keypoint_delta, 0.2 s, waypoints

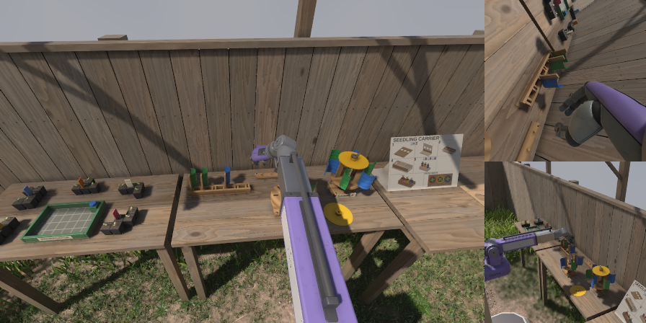R 90 636 771, 19 85 50, -96 5 27, 21, tips 15 30 122, 23 66 123, 6 66 122, -9 31 78, -19 32 71. Base. Camera 875, 0 63 78, 100 0 0

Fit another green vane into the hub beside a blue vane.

R448508511489505500479503496t500500500i500500500r500500500l500500500 B500500500
